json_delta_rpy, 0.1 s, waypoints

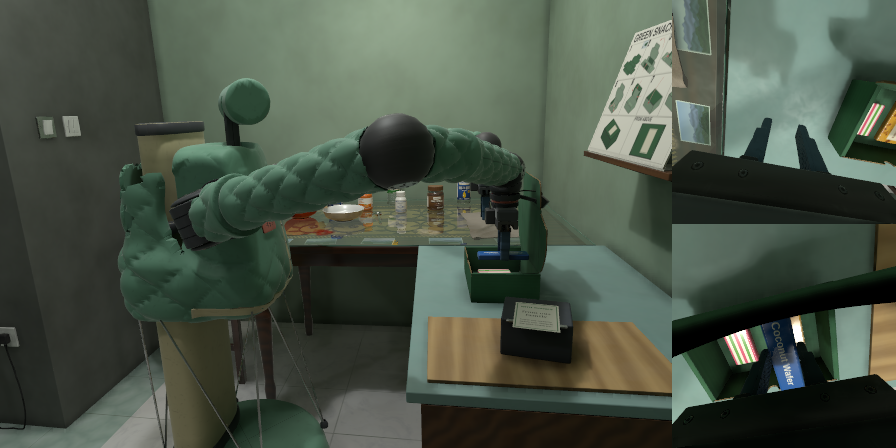R 769 -37 104, 0 0 -100, 1 -100 0, 35. L 755 258 138, 0 -1 -100, 0 -100 1, 34. Base. Camera 601 -1214 463, -21 95 -23, 98 20 -6

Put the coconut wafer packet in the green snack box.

{"right": {"position": {"x": -0.1, "y": -0.2, "z": -48.2}, "rotation": {"roll": 0.0, "pitch": 0.0, "yaw": 0.5}, "grip": 0.29}, "left": {"position": {"x": 0.9, "y": -0.3, "z": -0.9}, "rotation": {"roll": 0.1, "pitch": -0.2, "yaw": 0.1}}}
